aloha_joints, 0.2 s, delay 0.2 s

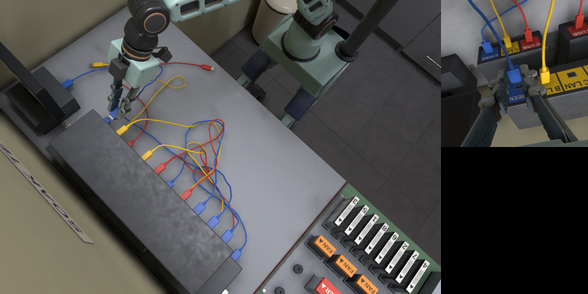R joints 6 32 -15 61 18 62 -23, 708 -145 997, 46 0 -89, -1 100 0, 19. Torso joints 162. Base. Camera 851 229 1786, -31 -15 -94, -69 71 12
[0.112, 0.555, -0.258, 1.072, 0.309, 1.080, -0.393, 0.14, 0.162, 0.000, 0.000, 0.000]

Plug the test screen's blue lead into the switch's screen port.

[0.119, 0.599, -0.256, 0.994, 0.310, 1.120, -0.380, 0.00, 0.162, 0.000, 0.000, 0.000]
